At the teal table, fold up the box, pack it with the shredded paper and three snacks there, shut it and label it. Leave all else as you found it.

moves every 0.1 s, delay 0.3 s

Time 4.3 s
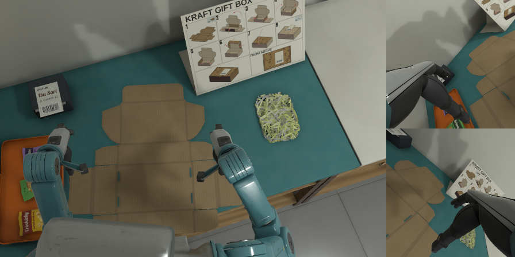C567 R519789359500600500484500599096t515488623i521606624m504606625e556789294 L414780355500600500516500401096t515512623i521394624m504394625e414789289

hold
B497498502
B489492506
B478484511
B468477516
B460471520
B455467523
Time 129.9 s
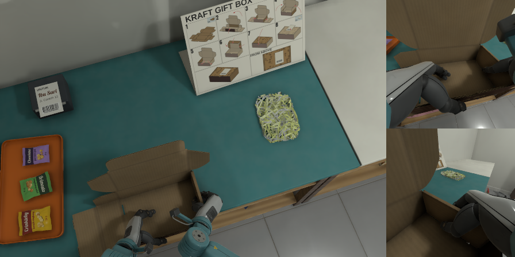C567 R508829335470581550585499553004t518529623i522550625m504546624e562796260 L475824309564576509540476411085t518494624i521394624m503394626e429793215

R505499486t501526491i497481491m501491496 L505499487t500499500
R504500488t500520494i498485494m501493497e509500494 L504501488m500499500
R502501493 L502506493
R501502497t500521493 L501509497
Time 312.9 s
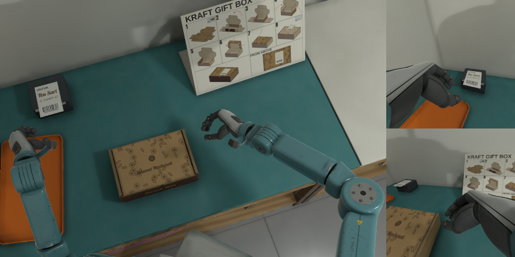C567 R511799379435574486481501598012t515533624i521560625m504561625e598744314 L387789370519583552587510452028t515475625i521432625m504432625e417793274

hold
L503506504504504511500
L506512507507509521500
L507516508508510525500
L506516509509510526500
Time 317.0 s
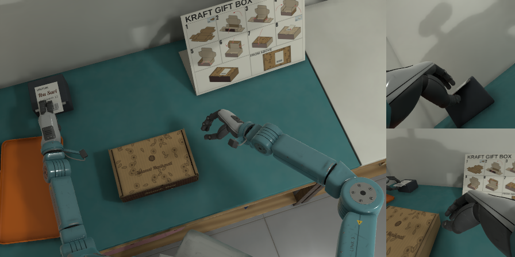C567 R511799379435574487481501598012t515533624i521560625m504561625e598744314 L385813402474557578518582445023t515472625i521434625m504435625e426795285

Lt500495500i500505500m500505500
Lt500495500i500505500m500505500
Lt500495500i500506500m500505500
Lt500495500i500506500m500505500
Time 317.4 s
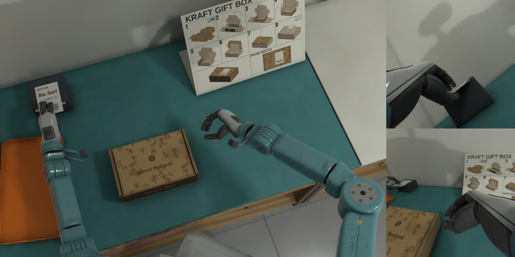C567 R511799379435574487481501598012t515533624i521560625m504561625e598744314 L385813402474557578518582445012t515466625i521440626m504440626e426795285

Lt500495500i500506500m500506500
Lt500494500i500505500m500505500
Lt500493497i500505498m500502498
Lt501486494i499509496m500504497
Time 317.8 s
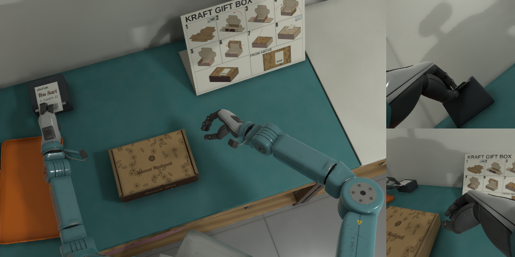C567 R511799379435574487481501598012t515533624i521560625m504561625e598744314 L385813402474557578518582446002t515462625i521445626m504445626e426795285

Lt502481491i499513493m500506495
hold
L500499499t502484494
L501494498t502485494m501507497
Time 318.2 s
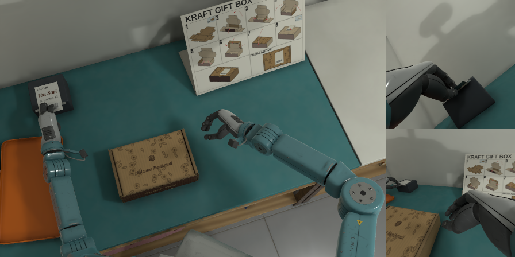C567 R511799379435574487481501598012t515533624i521560625m504561625e598744314 L385813402474557578518582446000t515458624i521446626m504446625e426795285

L501487495
L502479493
L503473493
L503471493
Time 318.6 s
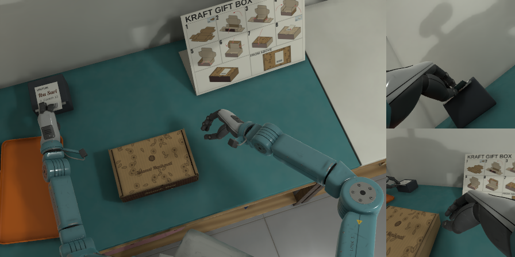C567 R511799379435574487481501598012t515533624i521560625m504561625e598744314 L385809401474558578518582445000t516458624i523448625m504447625e425795283

L503469491
L502467490
L502474493
L501487497
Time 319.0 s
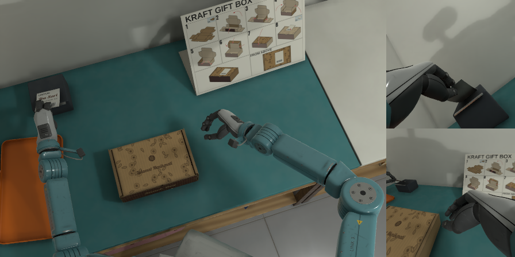C567 R511799379435574487481501598012t515533624i521560625m504561625e598744314 L386796397474558578518582445000t516458624i523448625m504447625e420794277

hold
hold
hold
Le498499500
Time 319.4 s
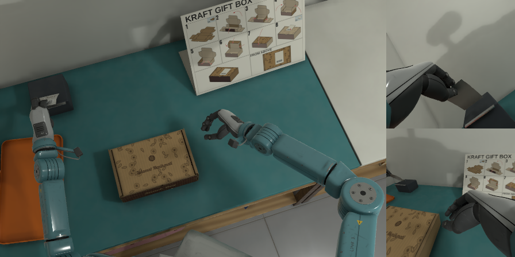C567 R511799379435574487481501598012t515533624i521560625m504561625e598744314 L387791396474558578518582445000t516458624i523448625m504447625e417793275

Le493496498
Le490494497
Le489493497
Le488493497
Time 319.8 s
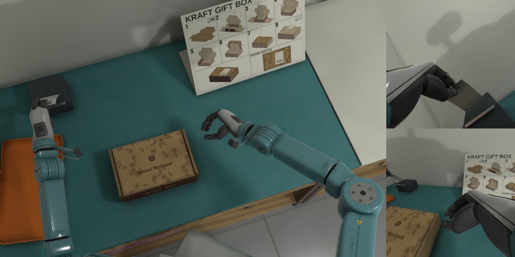C567 R511799379435574487481501598012t515533624i521560625m504561625e598744314 L387791396474557578518582446000t516458624i523448625m504447625e416792275

Le487492498
R498500499 L511500495e494497492
R494499498 L531500485501500500500e509507483
R492499497 L546500478e521514477
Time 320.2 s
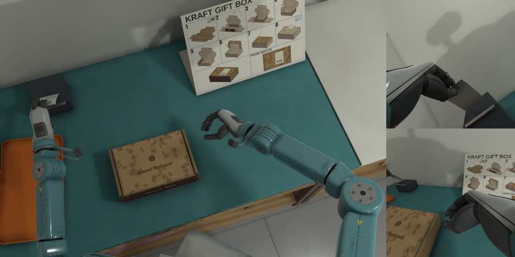C567 R511799379435574487481501598012t515533624i521560625m504561625e598744314 L387791396474557578518582446000t516458624i523448625m504447625e411789273

R491499497 L550499476502500501500e528516476
R491499496 L550500476
R491499496500499500500 L549500476
R491499497 L550500476501501500500
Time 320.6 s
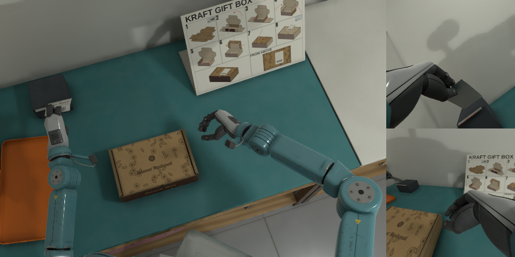C567 R508798378434574487481501598012t515533624i521560625m504561625e597743314 L404791388474556579518583447000t516458624i523448625m504447625e418794265

R491499497 L550500476502501501500e534510478
R491499497 L549500477e523505480
R491499497 L549500477501500500500e511500482
R491499497 L549500476502500500500e504498486
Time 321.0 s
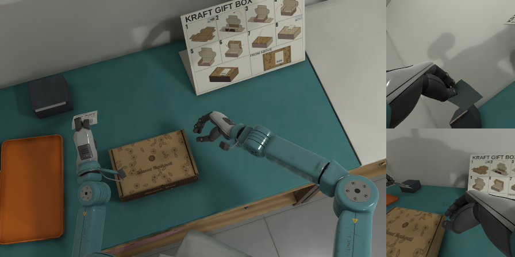C567 R504798376435574486480501598012t515533624i521560625m504561625e595743315 L428791376473554580516584448000t516458624i523448625m504447625e433799256

R491499497 L550500476e500498490
R491499497 L550501476501501500500e497498497
R491499497500499500500 L550500477501501501500e498499501
R491499497 L549501477501501501500e503502504
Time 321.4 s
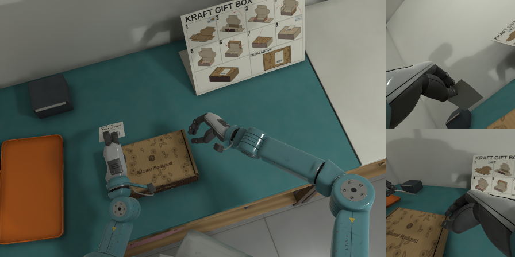C567 R500797375435574486480501598012t515533624i521560625m504561625e593743316 L450791366473552581517585450000t516458624i523448625m504447625e437799249

R491499497 L549501477502501500500e510504505
R491499497 L542506481e508504508
R491499497 L527513489e503502509
R491499497 L513519496500500501500e500501505
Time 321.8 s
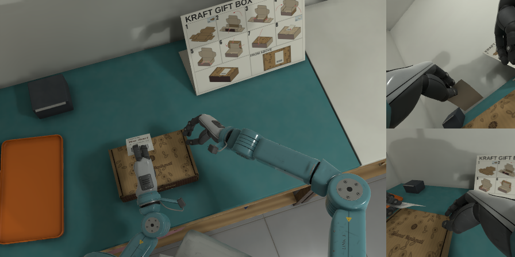C567 R496797373435574485479501598012t515533624i521560625m504561625e591744316 L471791356474550582516586452000t516458624i523448625m504447625e438799250

R490499497 L504522499
R491499497 L502520498
R491499497 L502516495
R491499497501499500500 L502514493
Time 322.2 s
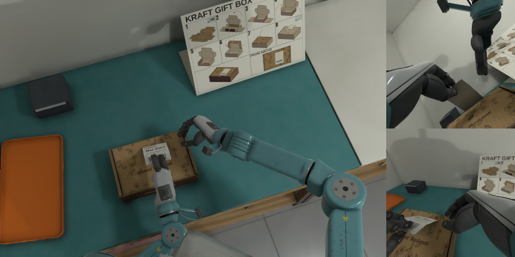C567 R492796372435574485479501598012t515533624i521560625m504561625e588744316 L476799354473550582515587453000t516458624i523448625m504447625e439800253

R491499496 L502514493t503485494i497513495
R491499497 L502514494
R491499497 L501514495
R493499498 L500510497
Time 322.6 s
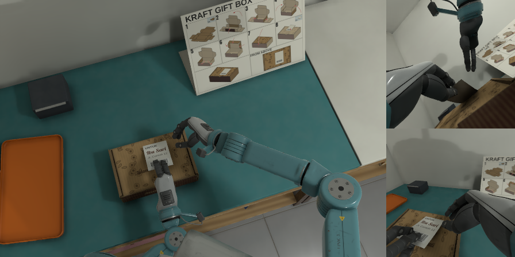C567 R489796371435575485478500598012t515533624i521560625m504561625e586745317 L477804352473550583515587453000t516458624i522448625m504447625e439800251

hold
hold
hold
L500500500
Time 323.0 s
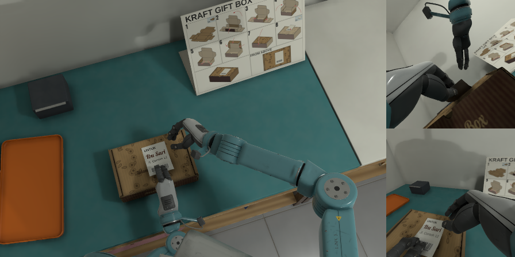C567 R486796370435575485478500598012t515533624i521560625m504561625e584746317 L477808350473550582515587452000t515458624i520448625m504447625e439800251

R497502498
R481511491
R465521485
R466524486e472532492 L500500500
R477522490e479533488
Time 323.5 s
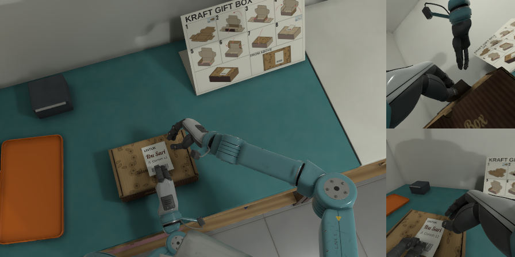C567 R485797369435575486478500598012t515533624i521560625m504561625e582748317 L477808350473550582515587452000t515458624i520448625m504447625e439800251

R490521495e487524490
R496518498
R499511500
hold
